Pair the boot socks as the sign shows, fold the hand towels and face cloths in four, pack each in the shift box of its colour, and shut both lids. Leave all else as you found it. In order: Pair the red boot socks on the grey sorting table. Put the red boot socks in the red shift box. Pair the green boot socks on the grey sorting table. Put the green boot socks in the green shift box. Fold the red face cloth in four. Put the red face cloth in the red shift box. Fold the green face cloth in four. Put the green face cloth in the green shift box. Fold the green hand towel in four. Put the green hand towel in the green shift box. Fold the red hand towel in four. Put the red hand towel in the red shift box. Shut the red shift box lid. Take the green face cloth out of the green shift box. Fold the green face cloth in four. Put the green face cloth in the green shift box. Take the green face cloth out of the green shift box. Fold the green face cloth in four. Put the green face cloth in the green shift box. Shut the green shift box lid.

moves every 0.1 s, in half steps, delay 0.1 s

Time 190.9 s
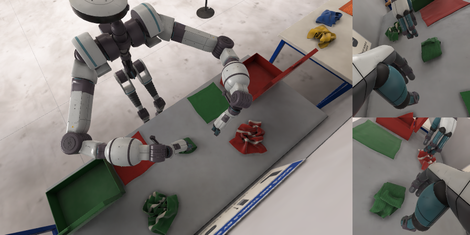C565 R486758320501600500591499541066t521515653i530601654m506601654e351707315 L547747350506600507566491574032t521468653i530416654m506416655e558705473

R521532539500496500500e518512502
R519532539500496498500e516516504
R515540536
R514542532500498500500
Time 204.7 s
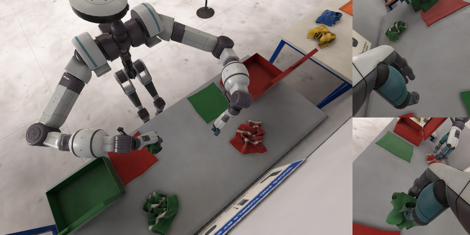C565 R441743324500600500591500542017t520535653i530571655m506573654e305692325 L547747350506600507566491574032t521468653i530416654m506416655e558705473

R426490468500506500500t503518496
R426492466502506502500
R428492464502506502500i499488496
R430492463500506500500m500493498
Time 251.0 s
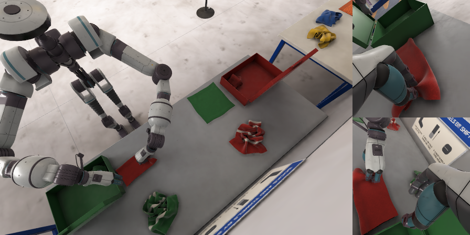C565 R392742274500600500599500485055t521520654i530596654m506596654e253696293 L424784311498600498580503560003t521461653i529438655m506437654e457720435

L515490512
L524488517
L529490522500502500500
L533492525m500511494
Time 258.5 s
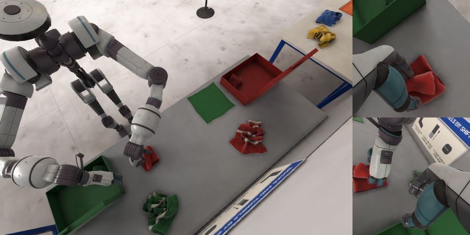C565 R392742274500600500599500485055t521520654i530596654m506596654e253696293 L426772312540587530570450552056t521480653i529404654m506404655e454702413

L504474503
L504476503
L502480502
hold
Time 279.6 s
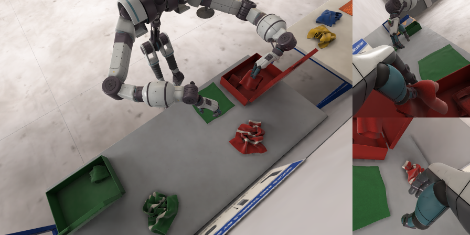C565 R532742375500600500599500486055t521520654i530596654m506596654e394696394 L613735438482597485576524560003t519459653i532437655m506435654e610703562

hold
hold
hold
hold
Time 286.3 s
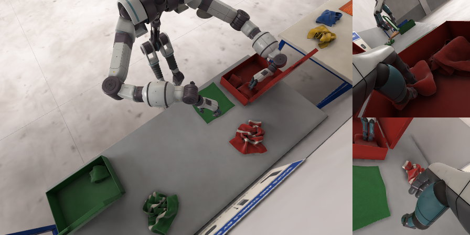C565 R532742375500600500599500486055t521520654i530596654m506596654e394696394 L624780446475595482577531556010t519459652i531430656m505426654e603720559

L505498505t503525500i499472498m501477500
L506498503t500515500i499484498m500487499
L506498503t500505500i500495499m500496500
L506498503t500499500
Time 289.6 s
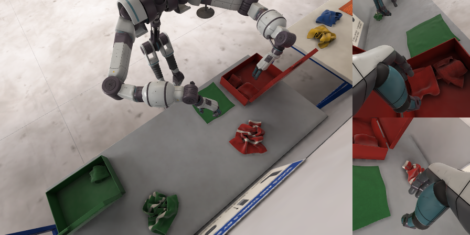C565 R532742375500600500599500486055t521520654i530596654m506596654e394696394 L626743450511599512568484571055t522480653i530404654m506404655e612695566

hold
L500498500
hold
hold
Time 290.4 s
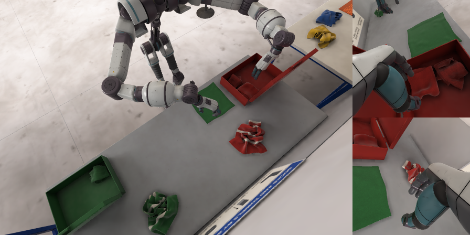C565 R531743377500600500599500483050t521523653i530593654m506594654e392696394 L622743450511599513564483575051t522478653i530406654m506407654e612695568

R472506545500514500500t500503500i500499500m501500500 L431498501496474501500i500501500m500501500
R471508549500514500500t501512498i500494499m500498499 L425500502494472503500t500489498i500506499m500503499
R471508549500514500500t500500501i500499500m500499500 L427500502494472503500t500499500i500501500m500501500e501498538
R473510549500514500500t500505500i500496500m500497500 L429500503496472503500t500495500i500504500m500502500
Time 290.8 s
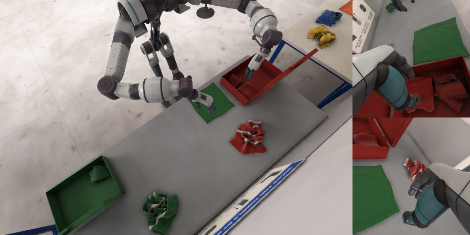C565 R525744387500600500596500473038t522531652i530589654m506591654e384697396 L606742450507599511548487587039t522470652i530412654m506410654e612696576

R474512547500514500500t499494501i500502501m500500501 L429502503496472503500t499505501i500498501m500499501
R476512547500514502500e479500505 L429500505494470503500
R476512547502516502500t500496500 L431502505494470501500
R478510547502516500500 L433502505494472501500t500502500
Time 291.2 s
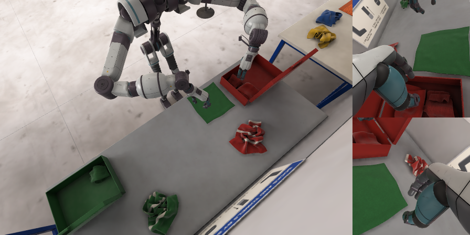C565 R519746397500600500593500462044t521526653i530590655m506591655e379698397 L591742451503600509528490595044t521474653i530410655m506410654e612696581

R476514547500514500500 L432504507494472501500
R478514545500514502500 L434510508496472501500
R478514545500516502500 L434514508494472501500
R482514546500516500500 L437520506494470501500
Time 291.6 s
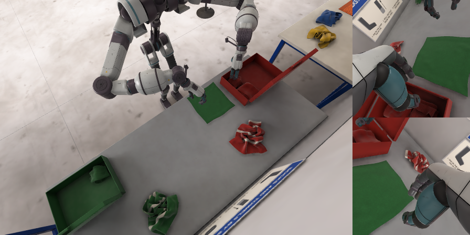C565 R514749407500600500588500452045t521525653i530590655m506591655e376701399 L576744452501600506507494600045t521475653i530410655m506410655e611699584

R482514548500514500500 L438524508494470499500
R482514548500514502500e504510503 L438528508496472499500
R484516544500514502500e506510501 L438530510496472499500
R487516541500514502500 L446530509496474499500
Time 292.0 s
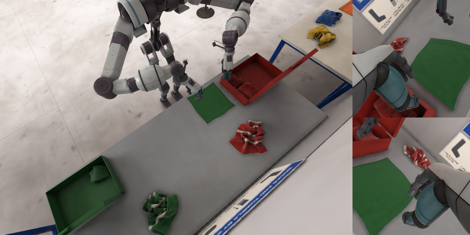C565 R510752417501600500582499442045t521525653i530591655m506591655e376704400 L563750454500600503486498599045t521475653i530410655m506410655e609705582

R489514535500512502500 L455528508496478499500
R492508527500508500500 L467522506496484499500e493520489
R495506520500506500500 L477514505498488500500
R497504510 L488506502
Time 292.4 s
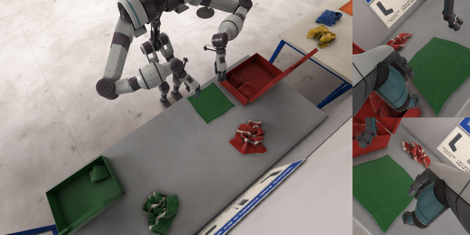C565 R508754423501600500577499437045t521525653i530591655m506591655e378707401 L555754455500600500472500596045t521475653i530410655m506410655e608710580

hold
hold
hold
hold
hold
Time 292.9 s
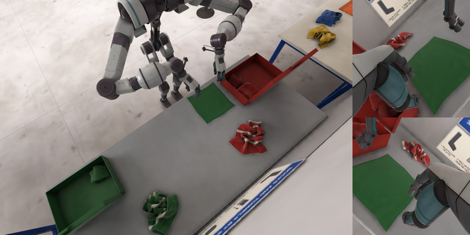C565 R508755424500600500577500436045t521525653i530591655m506591655e378707401 L555755455500600500472500596045t521475653i530410655m506410655e608710579

R499512504500502500500 L498512502
R501524510 L496524503498498500500
R500536512500504500500 L493536505498496500500
R502542512500506500500 L493542505498494500500
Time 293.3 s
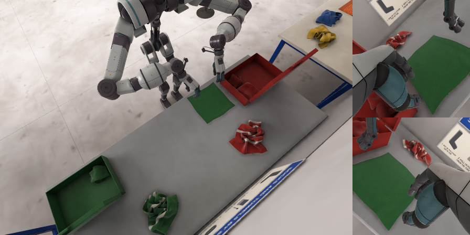C565 R508759425500600500576500435045t521525653i530591655m506591655e378710401 L554759456500600499471501596045t521475653i530410655m506410655e607713580

R500550514500506500500 L493548505498494500500
R500548512498504498500e505524509 L496548503
R503548510498504498500e503522508 L496550501498496498500
R503548508500506498500e505524511 L496550501498494498500
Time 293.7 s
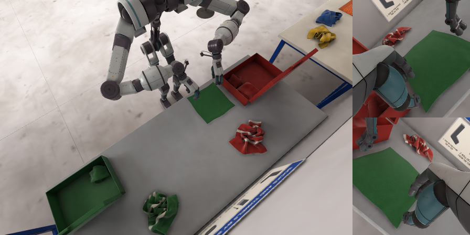C565 R509769428501600499573499432045t521525653i530591655m506591655e379716403 L553770456501600499467502594045t521475653i530410655m506410655e605718581

R503550504500504500500 L496550499
R502550502498504500500 L498550500500496500500
R502544502 L498544498e492516501
R502536502 L498538500498498500500e494512503
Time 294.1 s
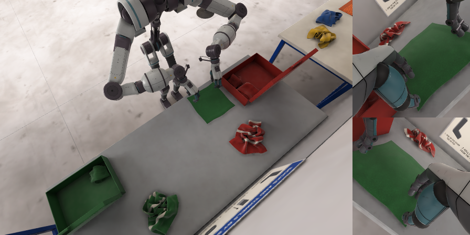C565 R509780429501600499571498430045t521525653i530591655m506591655e380721406 L552780456501600498464502593045t521475653i530410655m506410655e602723582

R500526502 L500530500e496510503
R500520502 L498522500
hold
R500502500 L500502500
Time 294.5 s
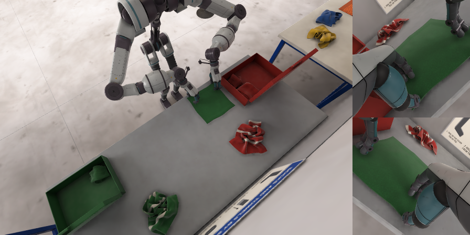C565 R509784429501600499571498430045t521525653i530591655m506591655e380723407 L552784456501600497464503593045t521475653i530410655m506410655e601725582

hold
R500502500500502500500
hold
R500500500
hold
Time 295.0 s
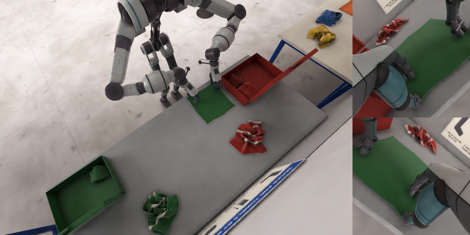C565 R509784429501600499571498429045t521525653i530591655m506591655e380723407 L552784456501600497464503593045t521475653i530410655m506410655e601725582

R500502500 L500504500
R500506500 L500506500
R500508500 L500506500
R500508500 L500506500
R500508500 L500508500
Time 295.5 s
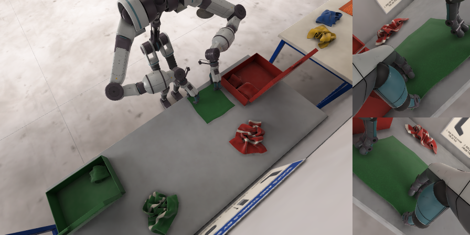C565 R509785429502600499571498429045t521525653i530591655m506591655e380724407 L552785456501600497464503593045t521475653i530410655m506410655e601725582

R500508500
Lt500500501
hold
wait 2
Lt501501500
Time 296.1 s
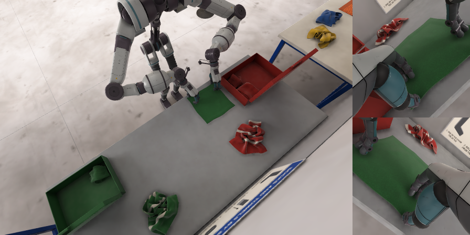C565 R509785429501600499571498429045t521526653i530591655m506591654e380724407 L552785456501600498464502593045t521474653i530410655m506409655e601725582

Rt500499501
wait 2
Rt500503500i500496500m500496500 L502506498t500497500i500504500m500503500
R503508496t500506500i500494500m500495500 L503506496t500495500i500506500m500505500
Rm500495500 L503506494m500505500
R503506494t501506500i500494500m500495500 L503506492t500494500i500506500m500505500
R505506493t501507500i500494500m500495500 L505506493t501495500i500506500m500505500
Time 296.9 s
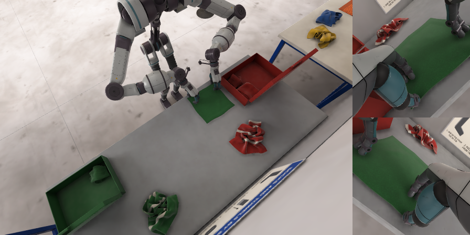C565 R510785428501600499571498430036t521529654i530585655m506586654e381724407 L552785456501600498464502593037t521472653i530415655m506415655e601725581

R505508493t501507499i500494499m500495500 L505506493t501494500i500506500m500505500
R505508495t501507499i500493499m500495500 L503506492t501494500i500506500m500505500
R505506495t500507499i500494500m500495500 L503506492t500493500i500506500m500505500
R505506493m500495500 L503506492t500493500i500507500m500505500
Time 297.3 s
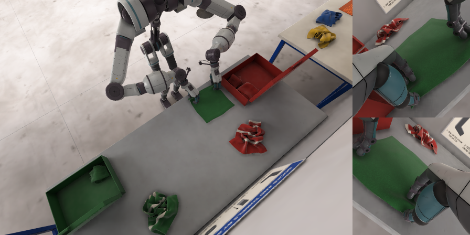C565 R511785428501600499571498430025t521534653i530579654m506581654e382724407 L553785454501600498464502593028t521469654i530421655m506420655e601725580

Rt500504500i500495500m500495500 L503506492t500492499i500507499m500505500
R503506494t500504500i500494500m500495500 L503506492t501492499i500507499m500505500
R505506495t500505500i500494500m500495500 L503506494t501492499i500507499m500505500
R505508495t500505500i500494500m500495500 L503504494i500505500m500505500
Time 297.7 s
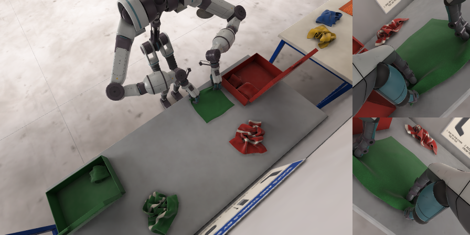C565 R512785427501600499571498430016t521538653i530573655m506575654e382724407 L553785453501600498464502593015t521463653i530429655m506426655e601726580

R505508495t501506500i500493500m500495500 L503504492t500495500i500505500m500505500
R505506495t501506499i500493499m500495500 L503506492t500495500i500505500m500505500
R505506495t501507499i500493499m500495500 L505506493t500494500i500506500m500505500
R503506494t500507500i500493499m500495500 Lt500498500i500506500m500505500
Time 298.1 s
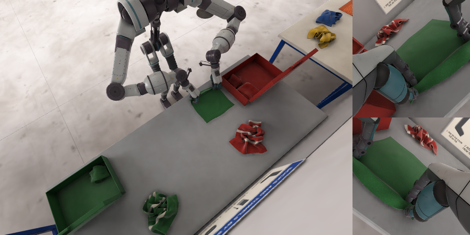C565 R513785426501600499571498429006t521542654i530566655m506570655e383724407 L553785452501600498464503593006t521460654i530434655m506432655e601726579

R503506496t500501500m500495500 Lm500506500
Rm500494500 L502506498t500498499m500506500
R500508498t500505499i500497499m500498499 Lt501488497i499506498m500503498
Rt501518495i499490496m500496497 Lt502475493i499514495m500505496
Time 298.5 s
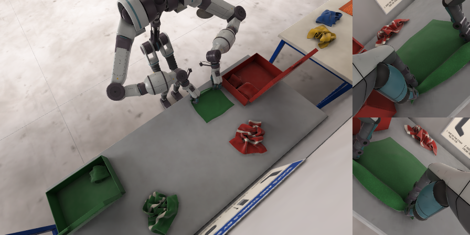C565 R513784425501600499571498429004t521540654i530563655m506566656e383724407 L554785452501600497464503593004t521461654i530438655m506436656e601726579

Rt503530490i499483493m501493495 Lt503464487i498520491m501508494
Rt504537485i498477489m501489494 Lt504463485i498523489m501508495
Li497523489
Ri496478490
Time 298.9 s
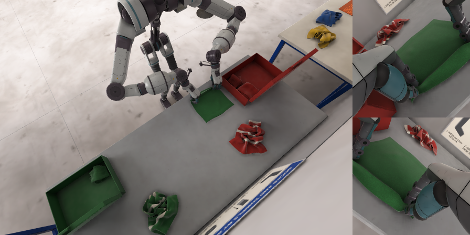C565 R513785426501600499571498429001t521543654i531563655m506566654e383724407 L554785452501600497464503593000t522457654i531437655m507438653e601726579

hold
hold
R501500496 L503498496
R503492494t504536485 L505490495502498500500
R505482491502500502500 L505482491504498501500
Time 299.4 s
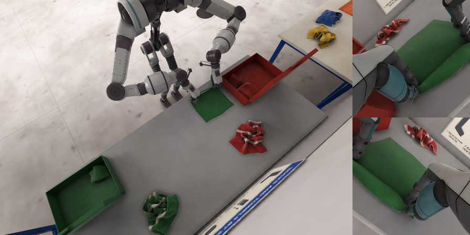C565 R513783425501600499571498429001t521543654i530563655m506565654e383724406 L554784451501600498463502593000t522457654i531437655m507438653e601726578

R508474489503500504500 L508474489506498503500
R508470489503500504500i498477489 L508472489506500503500
R507472491503500504500 L508472489506500503500
R508472487505502505500 L508472487506498503500
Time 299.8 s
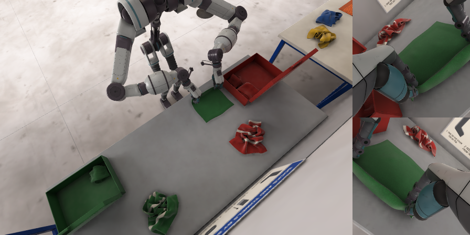C565 R514778423498600501571502429000t521543654i531563655m506565654e385721404 L556779449499600502463498593000t522457654i531437655m507438653e602723575

R508474485 L508474487506498503500
R508478485504502503500e511482489 L508478485506500501500
R508482487504500503500 L508482487506500501500
R508488489504500503500 L507488491
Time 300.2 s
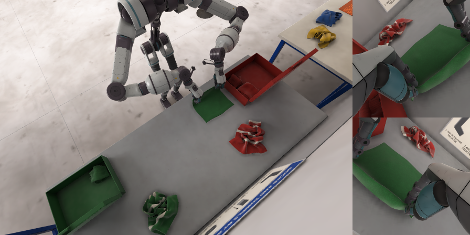C565 R516773420496600504570506429000t521543654i531563655m506565654e388718402 L557774446498600506462494592000t522457654i531437655m507438653e603721570

R505492493 L505492493502498502500
L503496496
L500498500502500500500
hold
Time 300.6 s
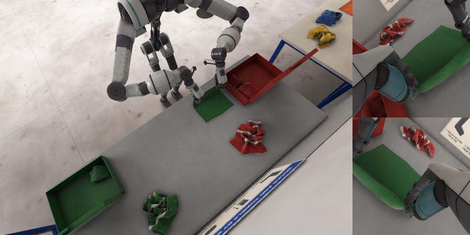C565 R517772419495600505570507429000t521543654i531563655m506565654e388717402 L558772446497600507461492592000t522457654i531437655m507438653e603721569

hold
hold
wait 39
R503494496502500502500 L503494494
R507486491503500504500 L507488491502500500500e506488489
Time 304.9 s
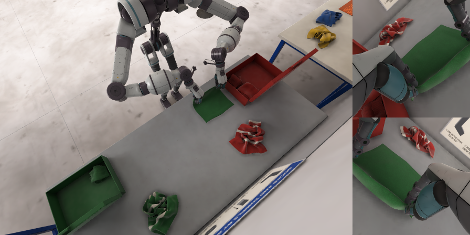C565 R517772419495600505570507429000t521543654i531563655m506565654e389717402 L558772446497600507461492592000t522457654i531437655m507438653e603721568

R512480483503502504500 L512482483504500503500
R515480478505502505500 L515480480506498503500
R516482474505502505500 L515480476506498503500
R516484474505502505500 L518482474506498503500
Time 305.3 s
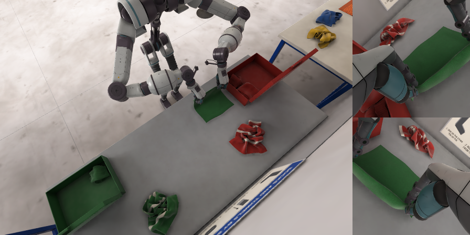C565 R519768415492599508569512428000t521543654i531563655m506565654e393715400 L560769442495599510461489591000t522457654i531437655m507438653e604718564

R516486472505502505500 L518486472508500503500
R518486470505502505500 L520488472508500503500
R518492470505502505500e523486493 L520492470506498503500
R518498470503500504500 L520498472506498503500
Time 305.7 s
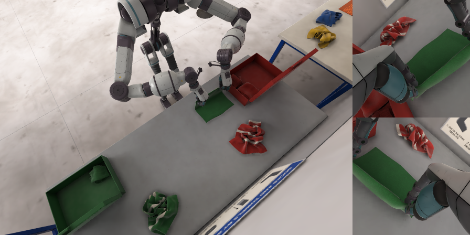C565 R523765409488599513567517428000t521543654i531563655m506565654e397713399 L565766436493599515461483590000t522457654i531437655m507438653e604717557

R518502468503500504500 L520500472506498501500
R518504470505502505500 L520502470506498501500
R518506470505502505500 L520506470506498503500
R518508470505502505500 L520508472508498503500
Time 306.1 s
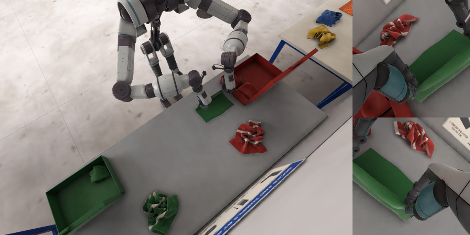C565 R527765403485597516566522428000t521543654i531563655m506565654e403712398 L569766430491598519460479589000t522457654i531437655m507438653e603716550

R518514472505502505500 L518514474508500503500e496494469
R516516472505502505500 L518516474506500503500
R514520474504502503500 L517520476506498503500
R513520476504500503500 L517522478506498503500
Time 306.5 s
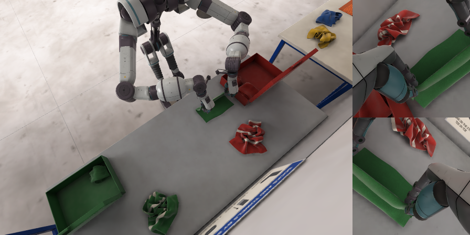C565 R530769397481596521563528428000t521543654i531563655m506565654e407713398 L572769425488596525460473587000t522457654i531437655m507438653e602716544

R513524479505500505500 L515524480506498501500
R511526479505502505500e520500501 L513526481506498501500
R509530481503502504500e518502500 L512528483506500503500
R508530485503502504500e518506502 L512530485506500503500
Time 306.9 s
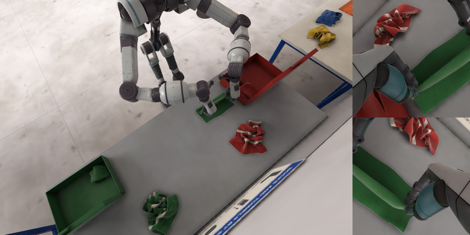C565 R533774393478594525562533429000t521543654i531563655m506565654e412714398 L575774421486595529459468585000t522457654i531437655m507438653e599717539

R506532489503502504500 L509530491506498503500
R503524490504500503500 L507524493504498503500
R503520494504500503500 L505520495504500501500
R501514496 L502514498
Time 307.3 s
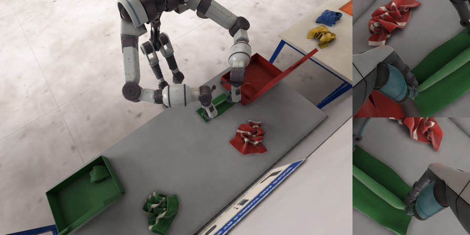C565 R534780391476593528560537430000t521543654i531563655m506565654e415716399 L577780418483593533459463583000t522457654i531437655m507438653e598719535

L502508500
R498502500
hold
hold
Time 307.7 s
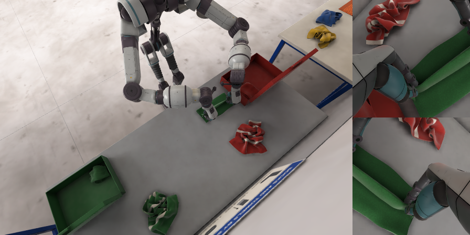C565 R535781391476593529560538429000t521543654i531563655m506565654e416716399 L577781418484593533459463583000t522457654i531437655m507438653e597719535

hold
Rt503531488i498482492m500494497 L502500500500498500500t503469488i498519492m500504498
Rt501510495i499505500m500509500 Lt501490496i499496500m499489501
R498498500t500485500i500525501m500522501 L500498502t500514499i500476500m499474502
R496496501t502475500i503532501m500527501 L499496504t500524500i501469500m500470502
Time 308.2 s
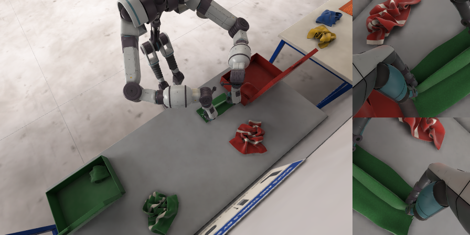C565 R535781391476593529560538429003t520544653i528566655m506569654e416716399 L577781418483593533458463583002t521456653i529434656m506433653e597720535

R496494503498500498500t501472501i501525499m500522500 L499494504t500528500i500471498m500477500
R497492504496500497500t500485500i500514499m500513500 L497494504498500500500t500515500i500485499m500487500
R497492504496500497500t500496500i500504499m500505500 L497492504496500499500t500504500m500495500
R500490502496500497500t500501500 L497490504494500497500i500500501
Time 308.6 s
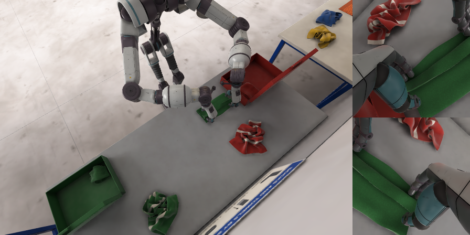C565 R534779391477593527560536429056t521519653i530595655m506595654e414716399 L577780419484593532458464583056t521481653i530404654m506405654e598719536

R499490504495500495500 L498488502492500497500t500499500i500501500
R497488504493500495500 L498488502492500497500
R496488503491500493500 L497488506491500495500
R495486505491500491500 L497486506489500494500
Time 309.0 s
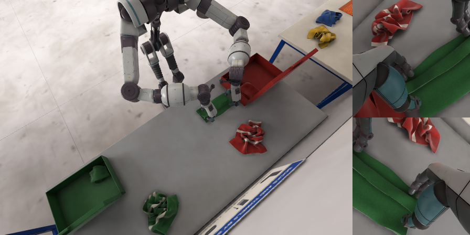C565 R534777391480595523562530427055t521520653i530596655m506596655e411715399 L577778419486595527457469585055t521480653i530405654m506404655e599719540

R495486507489500491500 L495486505487500492500
R495486507487500490500 L495484505485500492500
R495488505485500488500 L497488508483500492500e512498534
R495490505485500488500e472498500 L497490508483500492500
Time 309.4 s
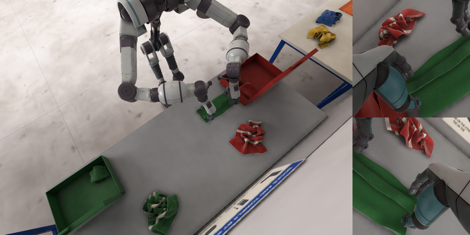C565 R533774392489599513564517425055t521520653i530596655m506596655e405716399 L576774420492599515456483588055t521480653i530405654m506404655e601719546

R495490507485500488500 L495492507483500492500
R495490505485500488500 L495492507483500494500
R495496505487500490500 L495496507485500494500
R495498505491500493500 L497496506489500494500
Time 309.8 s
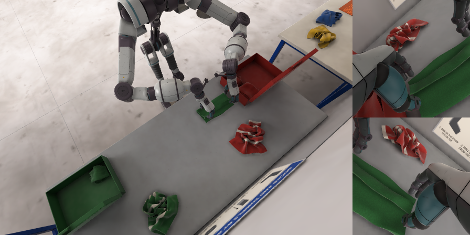C565 R532772393497600503565505424055t521520653i530596655m506596655e400716400 L575773421497600504455495589055t521480653i530405654m506404655e602720553

R498500502495500495500 L498500502492500497500
L500500500
hold
hold
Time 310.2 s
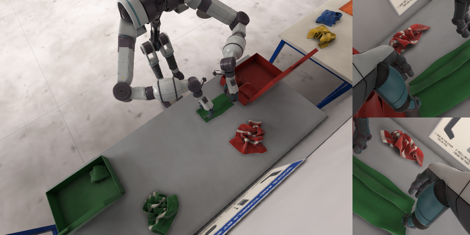C565 R532772393500600500565500424055t521520653i530596655m506596655e399717400 L575772421500600500455500589055t521480653i530405654m506404655e602721554

R505502505496500497500 L496504497496500497500
R509506509493500493500 L491508495493502495500
R512512514489500491500 L485514492487502492500
R514516514485498488500 L485516492483500492500
